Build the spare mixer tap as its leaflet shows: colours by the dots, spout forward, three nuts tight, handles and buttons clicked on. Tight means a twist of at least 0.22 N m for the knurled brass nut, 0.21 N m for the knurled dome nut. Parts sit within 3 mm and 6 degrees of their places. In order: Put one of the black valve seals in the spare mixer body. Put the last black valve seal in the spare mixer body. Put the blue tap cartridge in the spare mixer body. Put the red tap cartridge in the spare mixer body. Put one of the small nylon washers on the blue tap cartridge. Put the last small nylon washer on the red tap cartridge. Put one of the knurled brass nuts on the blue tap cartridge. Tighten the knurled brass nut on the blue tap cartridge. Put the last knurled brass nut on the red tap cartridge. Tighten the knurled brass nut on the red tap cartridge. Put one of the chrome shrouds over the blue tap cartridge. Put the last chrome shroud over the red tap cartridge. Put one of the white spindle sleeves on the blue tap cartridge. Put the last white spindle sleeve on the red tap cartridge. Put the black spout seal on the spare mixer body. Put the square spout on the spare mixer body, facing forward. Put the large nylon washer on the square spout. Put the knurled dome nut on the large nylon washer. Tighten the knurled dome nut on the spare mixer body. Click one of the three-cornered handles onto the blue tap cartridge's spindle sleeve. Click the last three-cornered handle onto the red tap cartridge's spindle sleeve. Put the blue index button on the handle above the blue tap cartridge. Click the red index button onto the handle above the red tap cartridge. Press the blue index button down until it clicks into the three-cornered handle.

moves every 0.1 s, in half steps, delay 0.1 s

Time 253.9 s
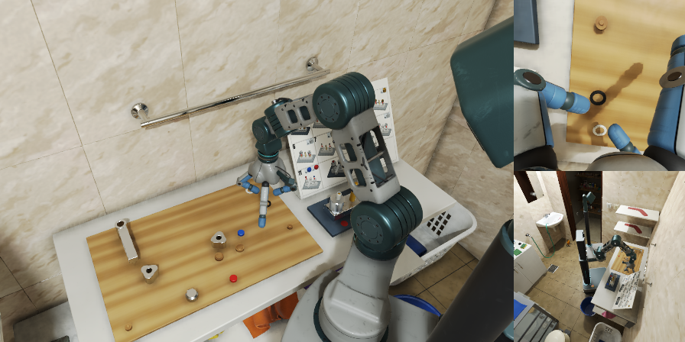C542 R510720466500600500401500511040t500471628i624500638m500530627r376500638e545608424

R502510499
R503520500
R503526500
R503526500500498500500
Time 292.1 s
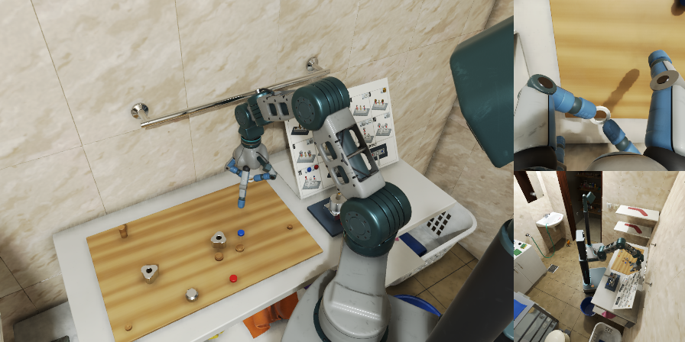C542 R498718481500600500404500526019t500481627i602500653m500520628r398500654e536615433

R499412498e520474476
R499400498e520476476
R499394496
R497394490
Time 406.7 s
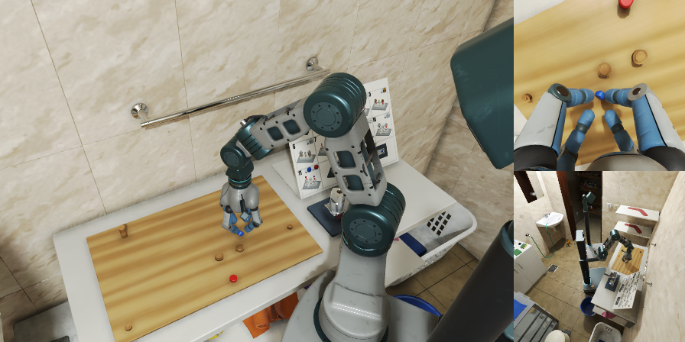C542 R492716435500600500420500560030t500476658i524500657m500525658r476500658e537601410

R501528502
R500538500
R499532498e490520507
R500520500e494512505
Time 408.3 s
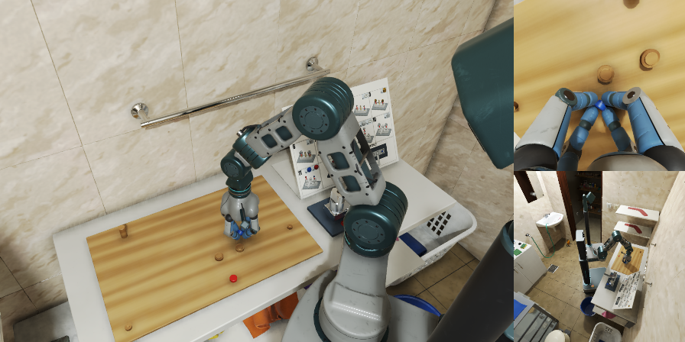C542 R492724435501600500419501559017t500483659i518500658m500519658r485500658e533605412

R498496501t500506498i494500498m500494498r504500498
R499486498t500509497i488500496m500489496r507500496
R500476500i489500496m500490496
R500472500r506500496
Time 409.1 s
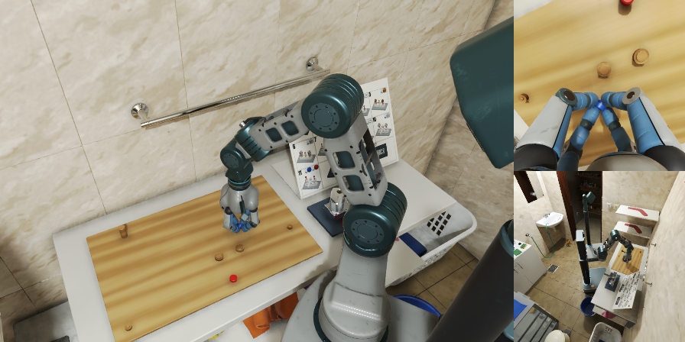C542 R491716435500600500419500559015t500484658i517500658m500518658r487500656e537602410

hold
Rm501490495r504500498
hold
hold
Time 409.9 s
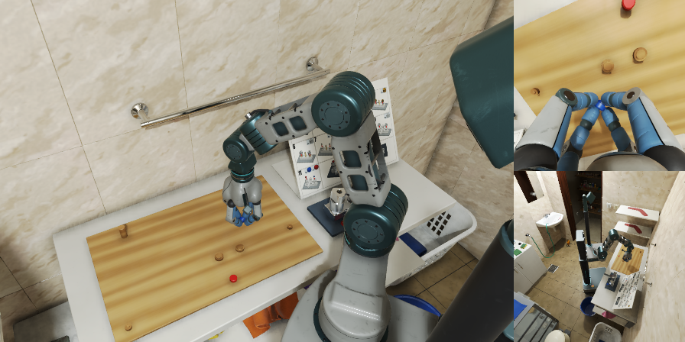C542 R494710436500600500419500559015t500484658i517500658m500518658r487500656e541600408

R585474532500492500500m501490495
R595476535500490500500i490500495m502490495
R598478535500490500500t500508496i489500495m502489495r505500498
R598478535499490498500m502489495
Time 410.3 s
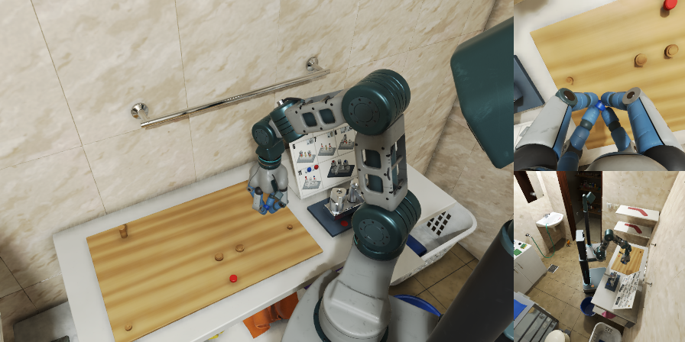C542 R513705443500600500415500553015t500484658i517500658m500518658r487500656e555597405

R598478535499490498500m502489495
R598478535500488500500m502489495
R598478535502488499500m502489495
R599478537502488499500m502489495
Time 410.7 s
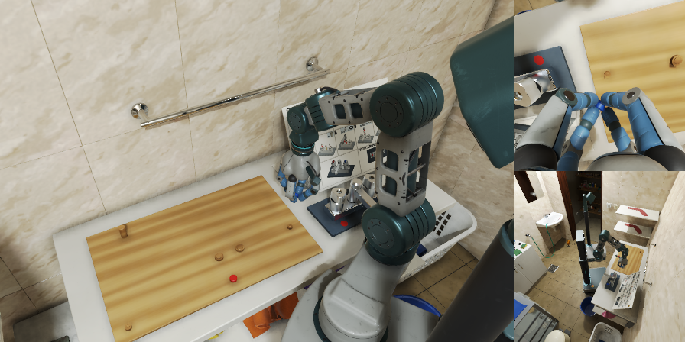C542 R534700451499600500411499546015t500484658i517500658m500518658r487500657e567595402

R597480538499488498500m502489495
R597478538499488498500m502489495
R598478535502488499500m502489495e538506495
R598478535502488499500m502489495
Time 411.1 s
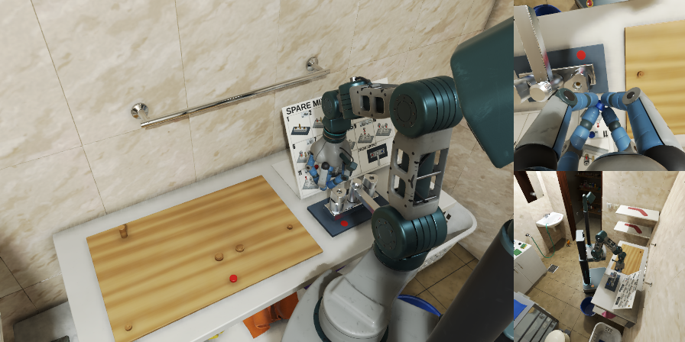C542 R555695459500600500407500538015t500484658i517500658m500518658r487500657e575595399

R599478534500490500500m502489495
R596480537500490500500m502489495
R593486536502490499500m502489495
R588494532500492497500m502489495
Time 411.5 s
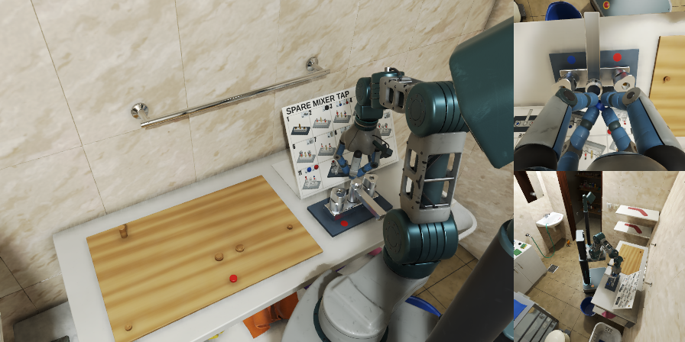C542 R576691466499600500405499530015t500484658i517500658m500518658r487500657e583597400

R572512527m502489495r504500498
R551528520502498499500m502488495
R530534510502498499500m502488495
R512530503m502488494
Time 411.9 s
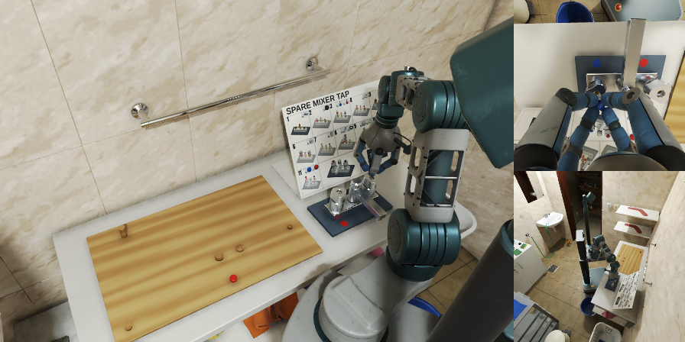C542 R590694471500600500404500527015t500484658i517500658m500518658r487500657e587599405

R504518502m502488494
R500506500m502488494
Rm502488494
Rm502488494
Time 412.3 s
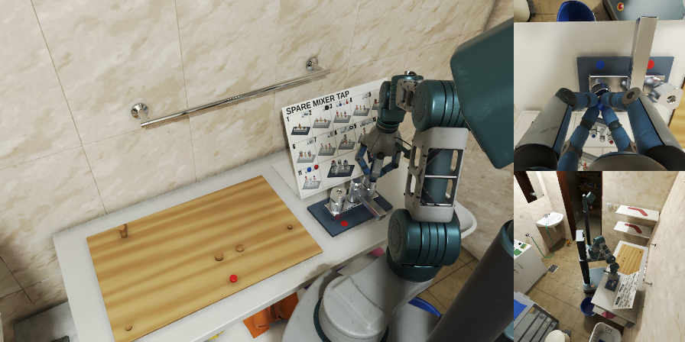C542 R590697471500600500404500527015t500484658i516500658m500518658r487500657e588600407

Rm502488494
Rm502488494
R500502500m502488494
R500508500m502488494
R500510500m502488494
R500510500m502488494
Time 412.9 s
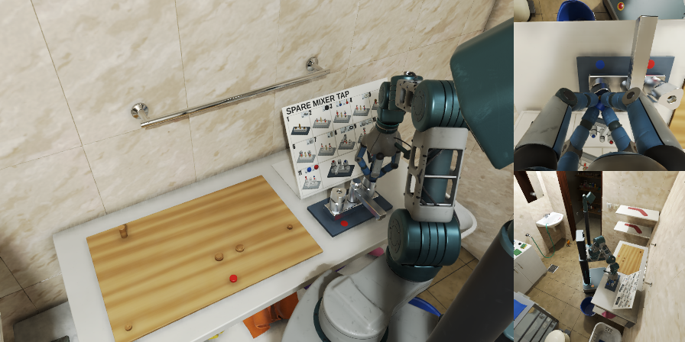C542 R590698471500600500404500527015t500484658i516500658m500518658r487500657e588600407

R500508500m502488494
Rm502488494
R500502500m502488494
Rm502488494r503501499
Ri490501495m502488494
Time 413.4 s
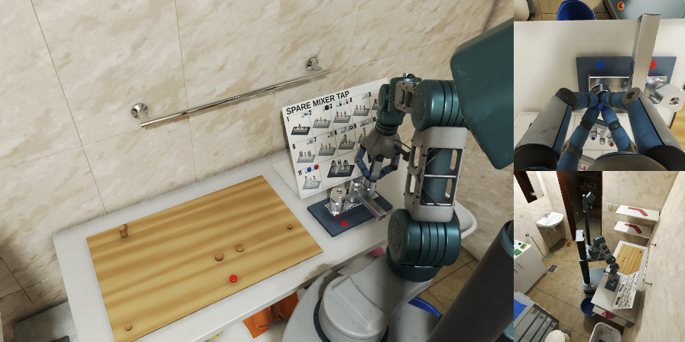C542 R590699471500600500404500527015t500484658i516500658m500518658r487500657e588600408

Rt500504498i495500497m501494497r502500499
Rt500499500i501500500m500500501r501500500
Rt500498500i502500500m500502500r498500500
Rt500496500i504500500m500504500r496500500
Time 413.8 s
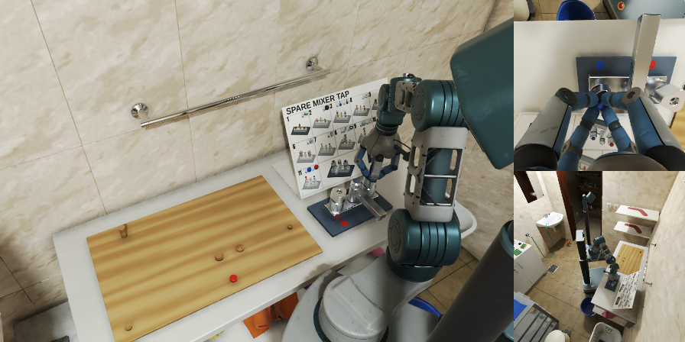C542 R590699471500600500404500527016t500484658i517500658m500518658r487500657e588600408

Rt500493500i506500500m500508500r491500500
Rt500494499i507500500m500508500
Rt500497499i506500500m500508500
Ri505500500m500501500
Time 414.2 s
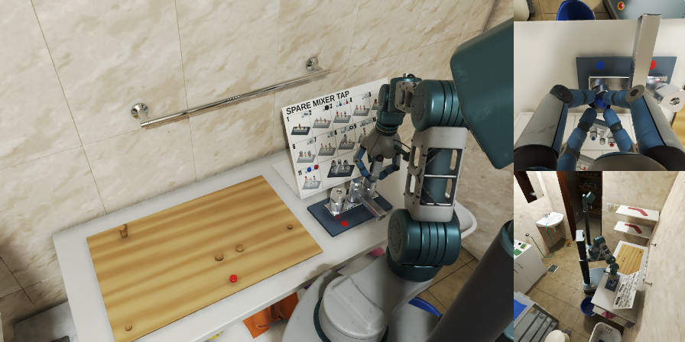C542 R590700471500600500404500527028t500477658i522500657m500524658r479500657e588600408

R500498500t500501500m500498500
R500490500i499500500m500496500
R500484500i497500500
R500480500
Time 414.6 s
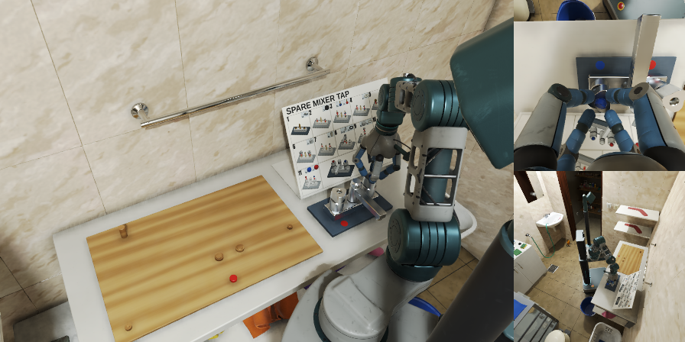C542 R590699471500600500404500527029t500477657i526500657m500524658r477500657e588600408

R499484498
hold
R500498500
hold
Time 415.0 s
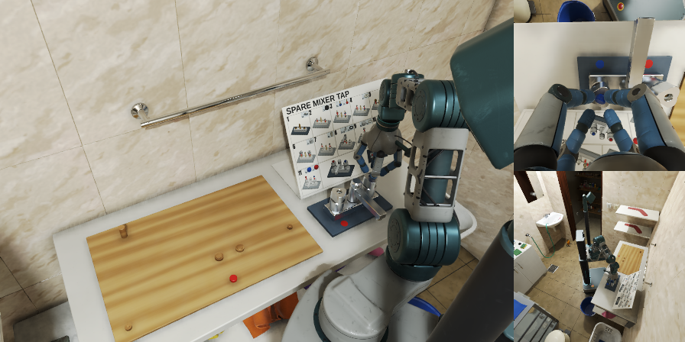C542 R590696471500600500404500527027t500477657i523500657m500523657r477500657e587599406

R500500500
Rt500505500i496500500m500495500r504500500
hold
Rt500505500i496500500m500495500r504500500
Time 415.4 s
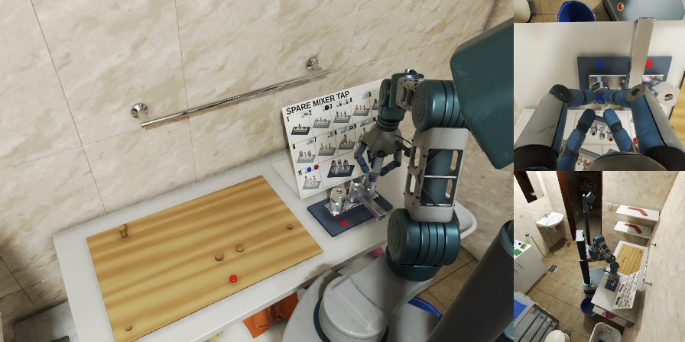C542 R590696471500600500404500527022t500480657i521500657m500521658r479500657e587599406

Rt500505500i495500500m500495500r504500500
Rt500505500m500495500r504500500
Rt500505500i495500500m500495500r504500500
Rt500505500i495500500m500495500r504500500
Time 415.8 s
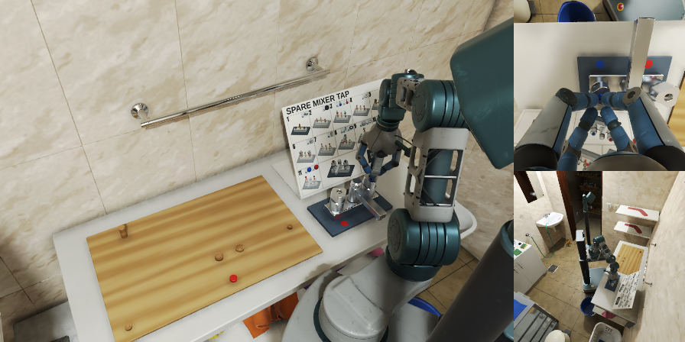C542 R590696471500600500404500527010t500486657i516500657m500515658r484500657e587599406

Rt500505500i495500500m500495500r504500500
Rt500505500i495500500m500495500r504500500
Rt500505500i495500500m500494500r505500500
R499502498i494500499r506500499
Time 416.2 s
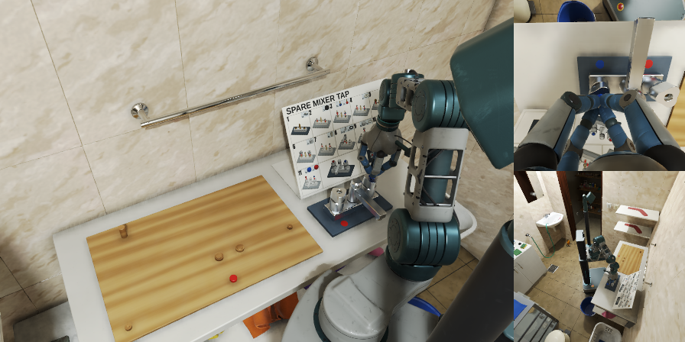C542 R590696471500600500404500527002t500490659i513500658m500511659r487500658e587599406

R498508497i493500499r507500500
R498512497t500505497i494500497m500494497r505500498
R499514498t500509495i488500494m500488493r510500494
R500514500t500510495m500488493r511500493
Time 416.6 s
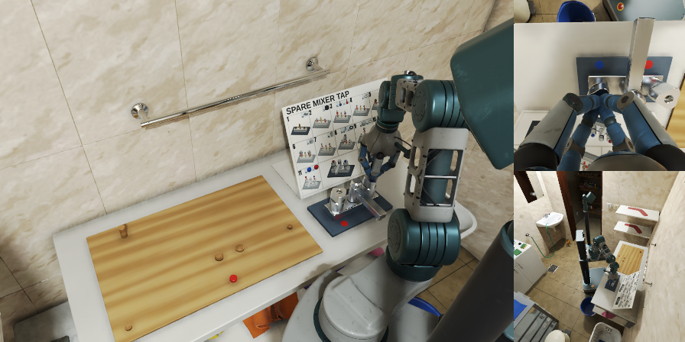C542 R590697471500600500404500527000t500491659i512500659m500510659r488500659e587599406

hold
Rt500509496
Rr510500495
hold
R498508501t500504498i494500497m500494497r505500497
R498502501t500500499i499500500m500500499r500500499
R500496500t500498500i502500500m500502500r498500500
R500492500t500495500i504500500m500505500r496500500
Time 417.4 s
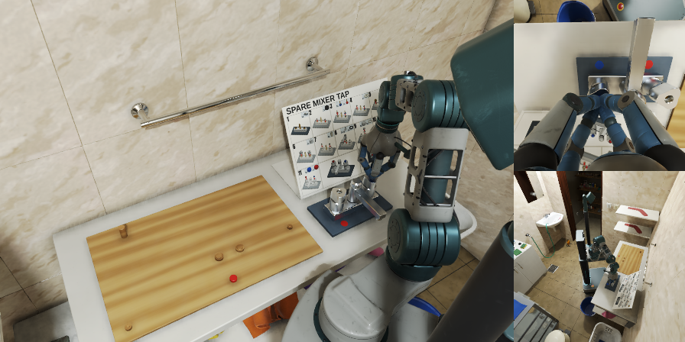C542 R590697471500600500404500527001t500490659i512500659m500510659r487500659e587599406

R496482498t500484500i514500498m500514499r486500499
R491466494t500486499i511500498r490500499
R474460482t500491499
R451466464t500498499
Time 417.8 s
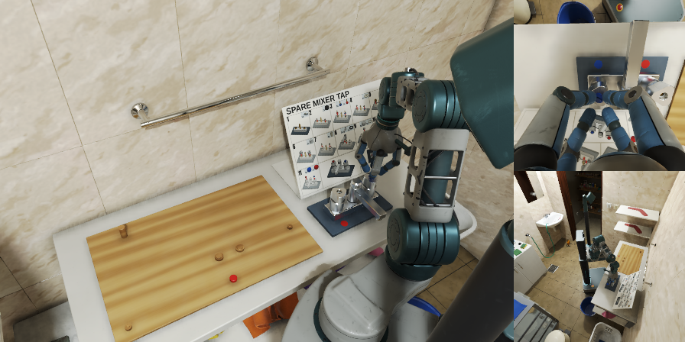C542 R589693470500600500404500527025t500477659i522500658m500521658r477500658e587598404

R431484449e490486453
R416502440
R412514433
R407518434i499500500
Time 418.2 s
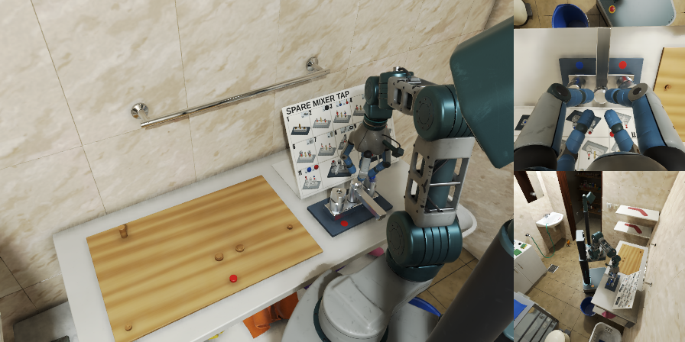C542 R576689461501600501404500527031t500475658i525500658m500525658r475500658e584595395

R407520434
R410520434
R410520434
R409520433
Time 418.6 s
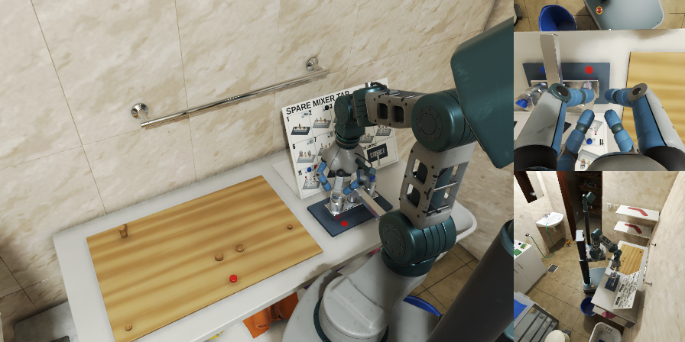C542 R556693446501600501404501527031t500475658i524500658m500525658r475500658e581594388

R409520433
R409520433
R408520436
R408520436
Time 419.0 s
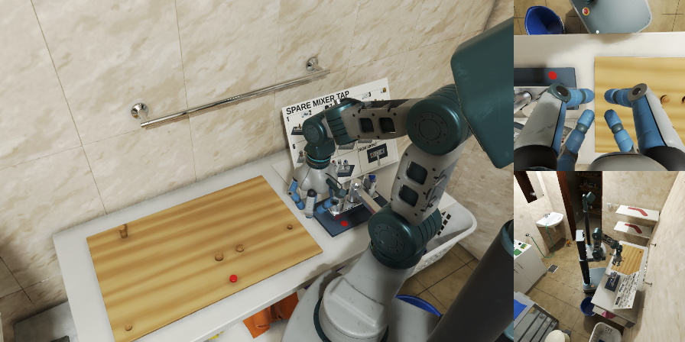C542 R537697432501600501404501527031t500475658i524500657m500525658r475500658e578593388

R410520434
R409520433
R409520433e441508518
R409520433
